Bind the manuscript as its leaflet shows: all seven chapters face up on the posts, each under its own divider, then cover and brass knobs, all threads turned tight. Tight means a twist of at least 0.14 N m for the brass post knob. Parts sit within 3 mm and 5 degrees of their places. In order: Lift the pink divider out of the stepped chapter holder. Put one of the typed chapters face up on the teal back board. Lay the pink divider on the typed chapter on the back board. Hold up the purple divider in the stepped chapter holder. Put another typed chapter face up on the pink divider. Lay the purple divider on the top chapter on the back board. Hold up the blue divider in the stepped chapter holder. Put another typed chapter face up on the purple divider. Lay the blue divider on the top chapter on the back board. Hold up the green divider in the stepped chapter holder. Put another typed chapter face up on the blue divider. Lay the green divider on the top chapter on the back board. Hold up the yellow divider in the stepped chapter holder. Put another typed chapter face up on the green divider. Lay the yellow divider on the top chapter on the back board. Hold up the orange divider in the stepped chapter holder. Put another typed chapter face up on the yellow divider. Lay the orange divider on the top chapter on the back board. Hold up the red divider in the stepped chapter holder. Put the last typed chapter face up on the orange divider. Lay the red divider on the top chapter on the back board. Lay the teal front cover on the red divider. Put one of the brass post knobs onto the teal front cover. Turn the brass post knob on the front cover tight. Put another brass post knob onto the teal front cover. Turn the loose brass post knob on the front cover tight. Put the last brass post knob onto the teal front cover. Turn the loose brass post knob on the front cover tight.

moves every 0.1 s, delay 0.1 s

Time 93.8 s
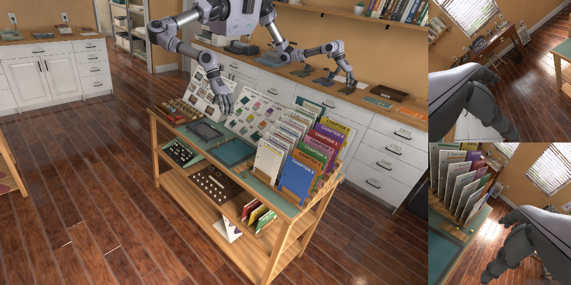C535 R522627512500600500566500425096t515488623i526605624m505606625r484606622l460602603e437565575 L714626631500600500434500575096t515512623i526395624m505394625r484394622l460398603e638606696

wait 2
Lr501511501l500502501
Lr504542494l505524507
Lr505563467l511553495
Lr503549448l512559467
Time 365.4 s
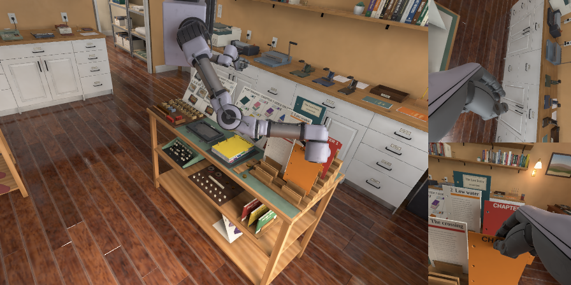C535 R615648463490583555581475553000t515542623i521553626m505553625r489540560l473537554e526609451 L570627689593519533535425444013t515467625i522439626m505439625r489460566l473463559e459608676

R488475486494494507500t505531483i498481491m500483490l500501498
R474489473497496504500t506533481i498480490r500501498
R463497461t505531484i499482492m500484491r500501498l500501499
R455503455t504525488i499485494m500487493l500501499
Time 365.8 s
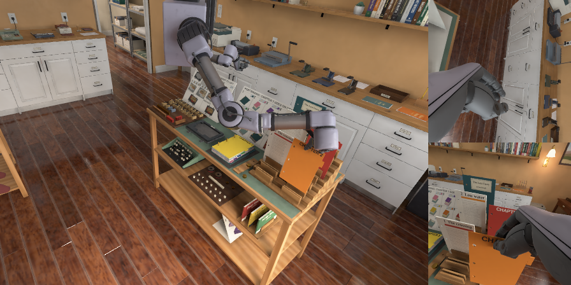C535 R608639454479586547579486560000t515542623i521553625m505553625r488541557l473538552e527604447 L571626689593519533535425444013t515467625i522439626m505439625r489460566l473463559e459608676

R454503455t505529485i499483492m500485491r500501499l500501499
R455502459t505525488i499485493m500487493l500501499
R461500468500501500500t504524488m500488493r500501500
R470498485t504524489i499486494
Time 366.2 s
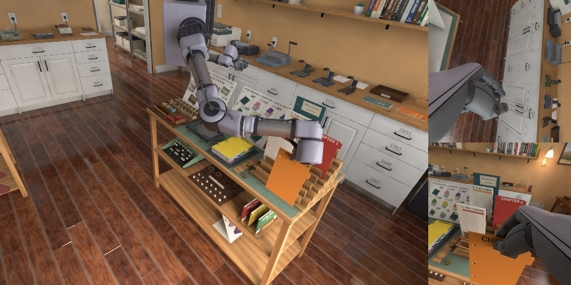C535 R589640437479586547579486560000t515542624i521553626m505553625r488543555l472540551e510597432 L571627689593519532535425444013t515467625i522439626m505439625r489460566l473463559e459608676

R481496502501501500500
R492496515
R498496517
R500497512
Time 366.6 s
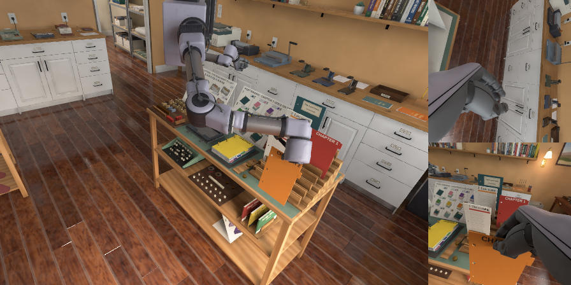C535 R582639437480586548580486559000t515541624i521553626m505553625r488543556l472540551e499589425 L570627689593519532535425444013t515467625i522439626m505439625r489460566l473463559e459608676

hold
hold
hold
B499500498
B497499491
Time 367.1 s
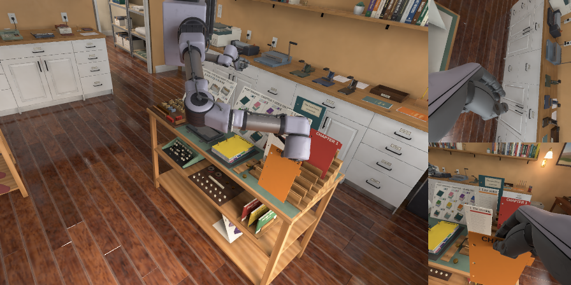C535 R582638440480585548580485559000t515541624i521553626m505553625r488543556l472540551e498588424 L571627689593519533535425444013t515467625i522439626m505439625r489460566l473463559e459608676

B494497482
B490495472
B486494462
B483493454
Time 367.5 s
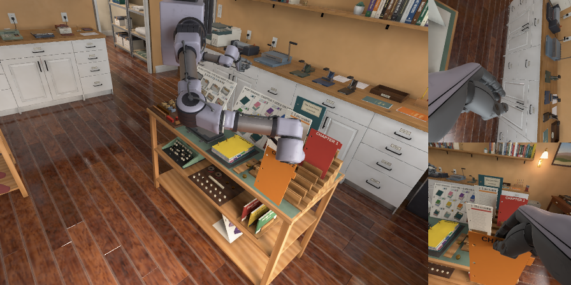C535 R574638434483585549582485555000t515541624i521553626m505553625r488543556l472540551e489588422 L575626683594519528532425442013t515467625i522439626m505439625r489460566l473463559e463608675

B480492445
B478491438
B475491432
B473490426
